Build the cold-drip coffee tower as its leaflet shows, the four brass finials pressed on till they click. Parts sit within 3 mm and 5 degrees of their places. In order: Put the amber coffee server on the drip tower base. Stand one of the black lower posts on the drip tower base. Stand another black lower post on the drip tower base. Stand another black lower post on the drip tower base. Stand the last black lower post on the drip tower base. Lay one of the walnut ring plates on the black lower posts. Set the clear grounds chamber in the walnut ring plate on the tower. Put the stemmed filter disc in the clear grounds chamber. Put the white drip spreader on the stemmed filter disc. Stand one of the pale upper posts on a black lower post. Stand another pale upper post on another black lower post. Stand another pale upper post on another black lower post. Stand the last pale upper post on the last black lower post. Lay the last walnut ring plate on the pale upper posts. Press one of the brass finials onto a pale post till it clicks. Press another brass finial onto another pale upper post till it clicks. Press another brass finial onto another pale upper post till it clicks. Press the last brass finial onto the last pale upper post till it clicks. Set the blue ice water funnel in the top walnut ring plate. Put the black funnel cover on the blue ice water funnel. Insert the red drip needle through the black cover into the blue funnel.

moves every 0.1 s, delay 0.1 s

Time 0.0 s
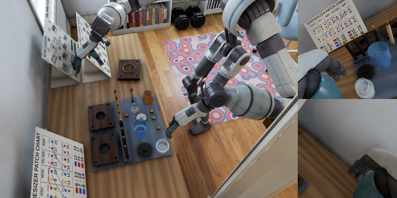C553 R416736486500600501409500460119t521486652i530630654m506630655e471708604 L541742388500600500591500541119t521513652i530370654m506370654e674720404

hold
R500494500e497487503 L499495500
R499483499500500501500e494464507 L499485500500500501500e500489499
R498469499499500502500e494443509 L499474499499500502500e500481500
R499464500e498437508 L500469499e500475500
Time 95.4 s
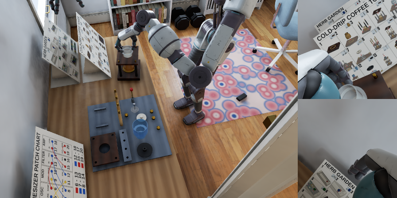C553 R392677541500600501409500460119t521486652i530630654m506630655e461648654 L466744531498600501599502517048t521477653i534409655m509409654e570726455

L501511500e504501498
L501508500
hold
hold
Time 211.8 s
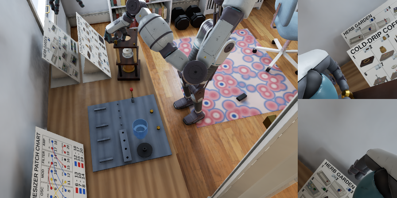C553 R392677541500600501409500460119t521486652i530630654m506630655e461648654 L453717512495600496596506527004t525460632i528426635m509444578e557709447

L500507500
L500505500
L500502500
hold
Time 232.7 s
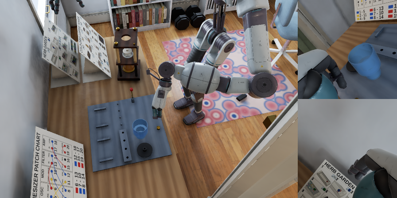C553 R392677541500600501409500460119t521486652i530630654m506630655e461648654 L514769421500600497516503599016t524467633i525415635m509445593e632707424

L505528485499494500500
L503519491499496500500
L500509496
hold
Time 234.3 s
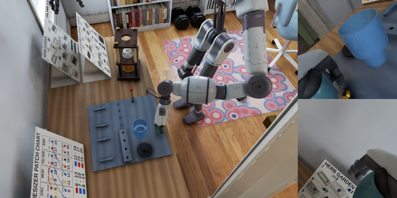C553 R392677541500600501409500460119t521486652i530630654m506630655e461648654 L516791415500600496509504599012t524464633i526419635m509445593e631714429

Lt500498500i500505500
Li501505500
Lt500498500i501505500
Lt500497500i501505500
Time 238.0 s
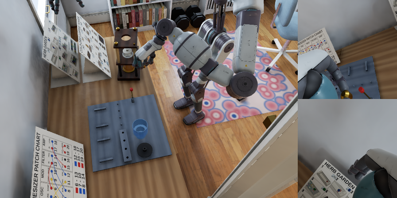C553 R392677541500600501409500460119t521486652i530630654m506630655e461648654 L492724477496600498587504550005t524461632i527427635m509444579e604704423

L483476544501519501500e465499506
L482477543501519501500
L483480543500519500500
L483483543501519500500
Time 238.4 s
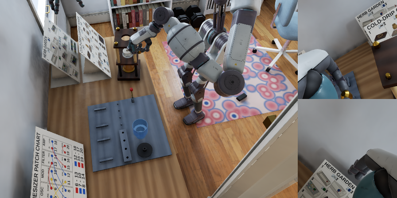C553 R392678541500600501409501460119t521486652i530630654m506630655e461648654 L485714495496600498597505526005t525461632i527427635m509444579e589704426

L483485542501519500500
L486491537501517500500
L488496530501514500500
L492501519501509501500
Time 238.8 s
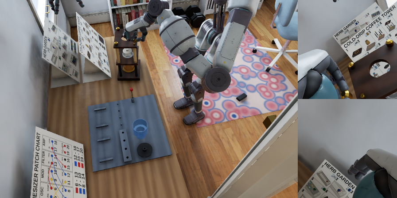C553 R392677541500600501409500460119t521486652i530630654m506630655e461648654 L480710510496600500600504502005t525461632i527427635m509444579e577705431

L496503510
hold
hold
hold
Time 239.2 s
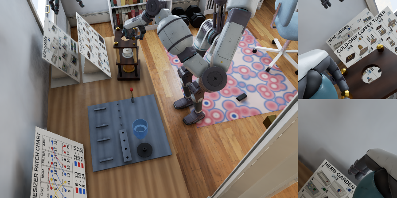C553 R392677541500600501409500460119t521486652i530630654m506630655e461648654 L479711513495600500600505499005t525461632i527427635m509444579e576706432

hold
hold
L500510500e505501498
L500518500500500501500
L500519500
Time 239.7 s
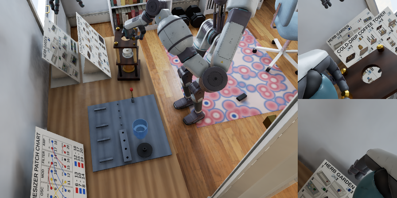C553 R392677541500600501409500460119t521486652i530630654m506630655e461648654 L479713513495600501600505499005t525461632i527427635m509444579e578706432

L500512499
L500508500
L500508500
hold
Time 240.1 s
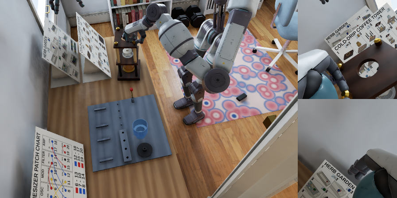C553 R392677541500600501409500460119t521486652i530630654m506630655e461648654 L479718513494600501600506499005t525461632i527427635m509444579e581708432

hold
hold
L500503500
L500506500
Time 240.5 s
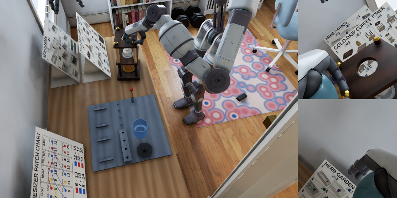C553 R392677541500600501409500460119t521486652i530630654m506630655e461648654 L478719513494600501600506499005t525461632i527427635m509444579e581708432

L500509500
L500509500
L500511500
L500512500
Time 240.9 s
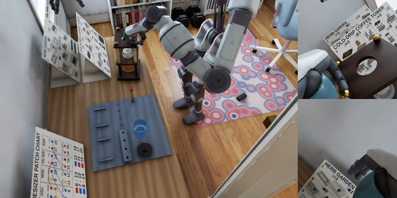C553 R392677541500600501409500460119t521486652i530630654m506630655e461648654 L479721513493600501600507499005t525461632i527427635m509444579e582709432

hold
hold
L499505500
L500500500
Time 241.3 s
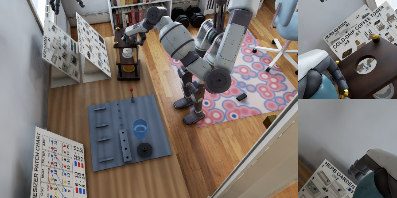C553 R392678541500600501409501460119t521486652i530630654m506630655e461649654 L479721513494600501600506499005t525461631i527427634m509444579e582709432

L500496500499500500500
L500493500
L500493500
hold
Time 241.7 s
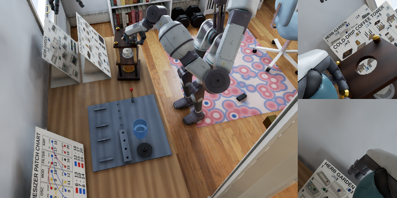C553 R392677541500600501409500460119t521486652i530630654m506630655e461648654 L478719513494600500600506499005t525461632i527427635m509444579e581709432

hold
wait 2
L500502500
L500504500t501488495i502512494
L500504500t500496498i501504498
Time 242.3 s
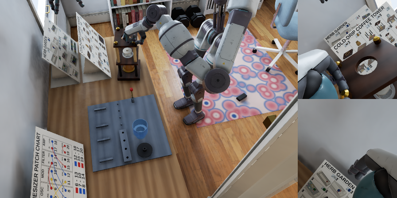C553 R392677541500600501409500460119t521486652i530630654m506630655e461648654 L479720513494600500600506499005t525461632i527427635m509444579e581709432

Lt500501500i501500500
Li500499500
hold
Lt500501500i499499500
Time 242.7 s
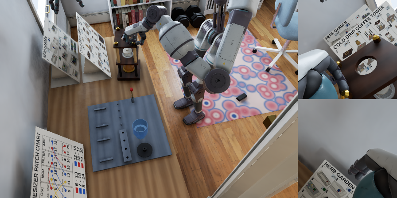C553 R392677541500600501409500460119t521486652i530630654m506630655e461648654 L478720513494600500600506499008t524462633i527425636m509444579e581709432

Lt500503500i499498499
Lt500507501i499492499m500501504
Lt500506500i499492499m500502509
Lt500502500i499495500m500502509
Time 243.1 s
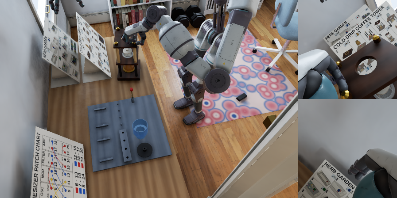C553 R392677541500600501409500460119t521486652i530630654m506630655e461648654 L478720513494600500600506499015t524467633i526420635m509444581e581709432

L500500500t500498500m500501509
hold
L500499500m500500504
hold
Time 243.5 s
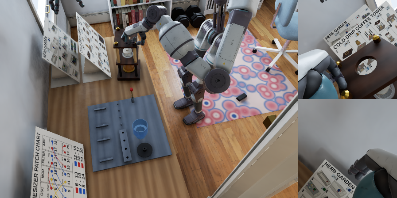C553 R392677541500600501409500460119t521486652i530630654m506630655e461648654 L478720513494600500600506499015t524467633i526417635m509446591e581709432

L500499500
hold
hold
L500488500
L501476500t500502500i500498500
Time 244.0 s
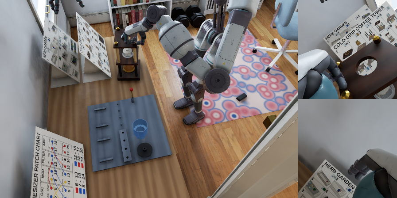C553 R392677541500600501409500460119t521486652i530630654m506630655e461649654 L479720513494600500600506499015t524466633i526417635m509446592e580709432

L500468498t500506500i499494500
L501471495500499500500t500509501i499491500e489485495
L501478488500497499500t499511505i498490505e496486493
L503487480500494499500t497511511i498491510e505489491
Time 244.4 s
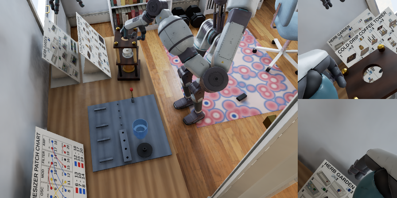C553 R392677541500600501409500460119t521486652i530630654m506630655e461648654 L479708512493600500600507500025t524473634i525410635m509446592e576703430

L504498465500490499500t496510514i498493513
L505505453500487500500t498509514i498490514
L506511445500485500500t501509509i499492509
L506515446500485500500t502511505i499489505
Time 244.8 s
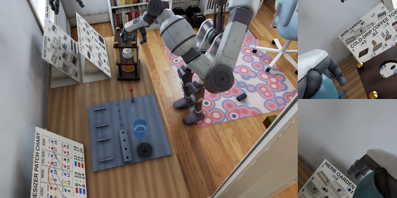C553 R392678541500600501409500460119t521486652i530630654m506630655e461648654 L480708497494600499599506514045t521487650i522396652m509446592e587701425

L506518447500485499500t503510502i500491501
L506520448499485499500
L506522448499485499500e533494490
L505522449500485500500t498501500e531494491
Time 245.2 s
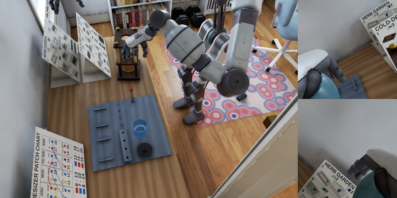C553 R392677541500600501409500460119t521486652i530630654m506630655e461648654 L482715475496600499594505534061t524498654i521386655m509446592e601699421

L505523448500486500500e529495493
L506524449500486500500e526497495
L505524449499486500500e524497496
L505525450499486500500t499500499e520497497
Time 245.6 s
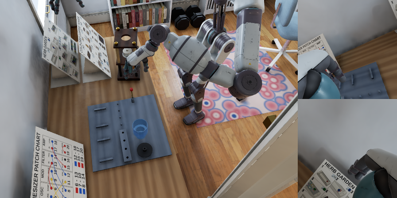C553 R392677541500600501409500460119t521486652i530630654m506630655e461648654 L485724454496600498585504552062t522498654i521386655m509446592e611698418

L505526451499486500500
L505527451500486500500
L505527450500486500500
L505527450499486500500
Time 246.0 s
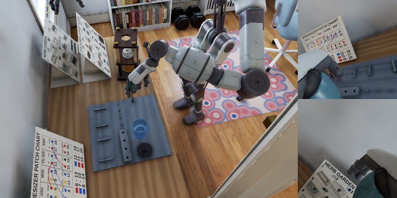C553 R392677541500600501409500460119t521486652i530630654m506630655e461648654 L486735434497600498573503568062t521498653i521386655m509446592e618698418

L505529452499486500500
L504528454499486500500e505502502
L504526458500488500500
L504523464499490500500
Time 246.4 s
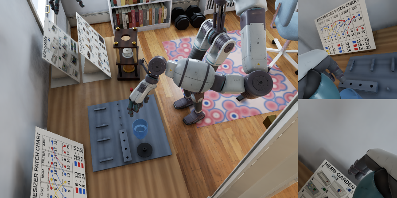C553 R392677541500600501409500460119t521486652i530630654m506630655e461648654 L488746415499600498559503581062t521498653i521386655m509446592e620698418

L503519475499493500500
L501513484499495500500
L500504492
L500502497
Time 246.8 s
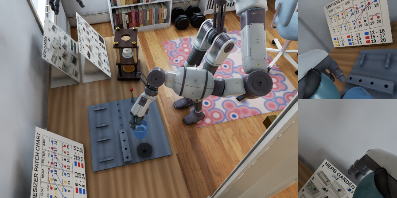C553 R392677541500600501409500460119t521486652i530630654m506630655e461648654 L489753405499600497551503586062t521498653i521386655m509446592e620700419

hold
hold
hold
L500508501500500501500
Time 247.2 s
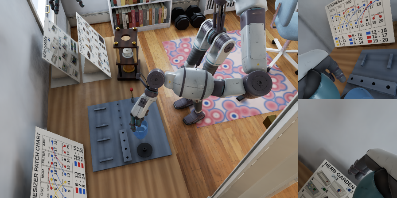C553 R392677541500600501409500460119t521486652i530630654m506630655e461648654 L489753404499600497551503586062t521498653i521386655m509446592e620700419

L500516501
L501522501
L501520500t500496500i500502500
L500519500t500493500i500505500
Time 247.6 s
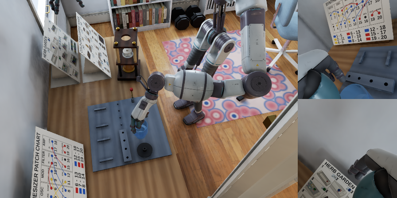C553 R392677541500600501409500460119t521486652i530630654m506630655e461648654 L490760405498600497551504586061t521498653i521386655m509446592e621703421

L500517500
L500514500t500494500i500505500
L500508501t500495499i500505500
L500504500t500495498i500501500
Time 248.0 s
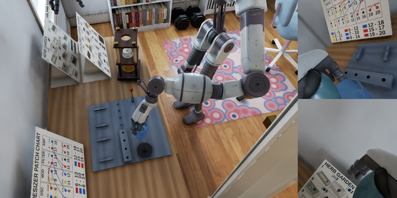C553 R392677541500600501409500460119t521486652i530630654m506630655e461648654 L490766405498600497551504586052t521491653i521391654m509446592e621705422

Lt500494501i500506501m500500499
L500501500t500488501i501513500m500500496
Lt501484501i502518500
L500498500t501484500m500500496
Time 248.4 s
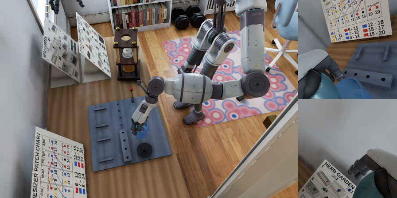C553 R392677541500600501409500460119t521486652i530630654m506630655e461648654 L490766405498600497551504586050t521490653i521393655m509446589e621705422

L500493500t501482499i501518499m500500496e500495496
L500483500i501518499m500500496e500491494
L500474500m500500496
L500473500
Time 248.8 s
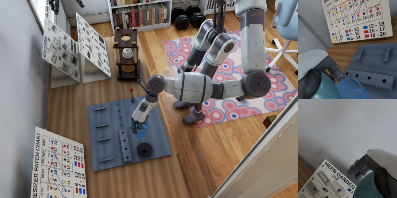C553 R392677540500600501409500460119t521486652i530630654m506630655e461648654 L490760405498600497551504586049t521489653i521393655m509446585e621702421

L501480500m500500496
L500489500
hold
Lm500499498
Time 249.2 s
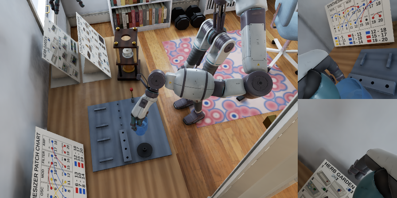C553 R392677541500600501409500460119t521486652i530630654m506630655e461648654 L490755405498600497551504586049t521489653i521393655m509446581e621701420

L500500500
hold
L499496506500501500500
L497490515501504500500
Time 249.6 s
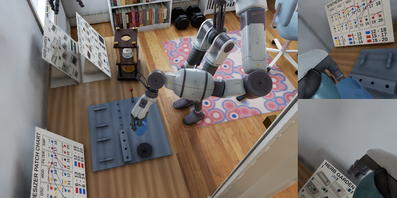C553 R392677541500600501409500460119t521486652i530630654m506630655e461648654 L490755405498600497552504586050t521489653i521393655m509445579e621701420

L495481527501507500500
L493471536500510500500
L493464541500511500500e493492495
L492461541500512499500e490491495
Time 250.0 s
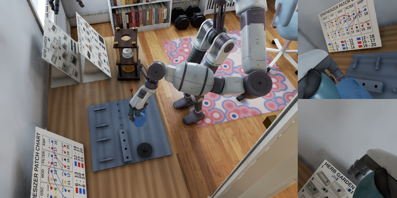C553 R392677541500600501409500460119t521486652i530630654m506630655e461648654 L487744418497600497562504579050t521489653i521393655m509445579e619699419

L492461541501511499500e487492496
L492460541501511500500
L493461541501511499500
L492461541501512499500
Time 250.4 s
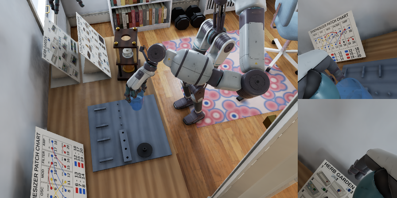C553 R392678541500600501409501460119t521486652i530630654m506630655e461648654 L484729435497600498573503568050t521489653i521393655m509445579e614696418

L491461541501512500500
L492462542501512500500
L492463542501512499500
L491462543500512499500e468494501
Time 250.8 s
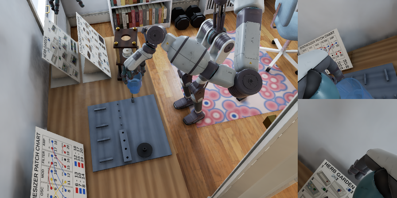C553 R392677541500600501409500460119t521486652i530630654m506630655e461648654 L481714451497600499583503555050t521489653i521393655m509445579e604696418

L491464543500512500500e466494502
L491465544501512500500e465495504
L491466544501512499500e462496507
L491465545501512500500e460494509
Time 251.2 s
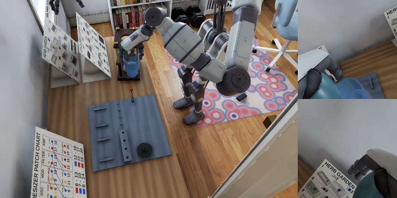C553 R392678541500600501409501460119t521486652i530630654m506630655e461648654 L478700469498600499591503541050t521489653i521393655m509445579e590694420

L491468547500513500500e459493510
L491473548500514499500
L490473549501514499500
L489476550501514500500
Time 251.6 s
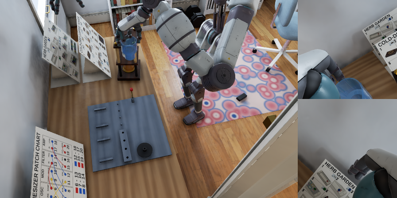C553 R392677541500600501409500460119t521486652i530630654m506630655e461648654 L474688488498600500597502523050t521489653i521393655m509445579e573691425

L489481552501514500500
L490486553500514500500
L490492554501515500500
L489501555501515500500
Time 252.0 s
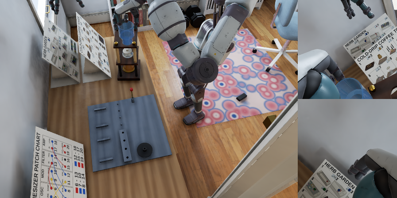C553 R392677541500600501409500460119t521486652i530630654m506630655e461648654 L470682510498600500600502504050t521489653i521393655m509445579e557690433

L490509550501514500500
L491514542500512500500
L494515531500509500500e489507513
L496514521501506500500e495506508
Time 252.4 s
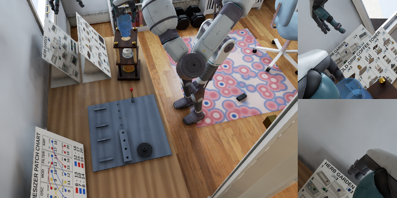C553 R392678541500600501409501460119t521486652i530630654m506630655e461648654 L467686527499600500599501487050t521489653i521393655m509445579e548693442

L498509512501503500500
hold
hold
hold
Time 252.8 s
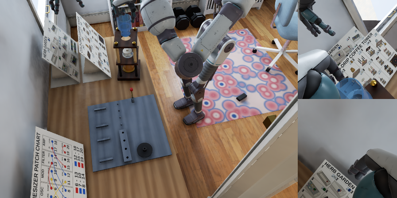C553 R392677541500600501409500460119t521486652i530630654m506630655e461648654 L466689531499600501599501484050t521489653i521393655m509445579e547694443

hold
L500507499501500500500
L499513499
L500515499
L500510500
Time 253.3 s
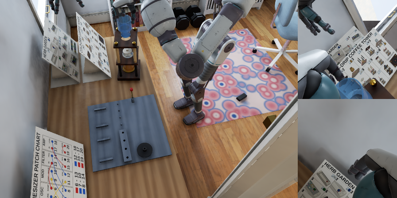C553 R392678541500600501409500460119t521486652i530630654m506630655e461649654 L466692530499600502599501484050t521489653i521393655m509445579e550696443

L500509501
L500509501
L500512500
L500515500
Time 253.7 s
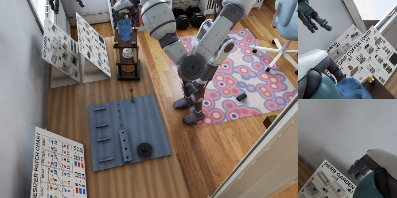C553 R392677541500600501409500460119t521486652i530630654m506630655e461648654 L466696530499600502599501484050t521489653i521393655m509445579e551698443

L500517500
L500516500
L500515499500500501500
L501515500
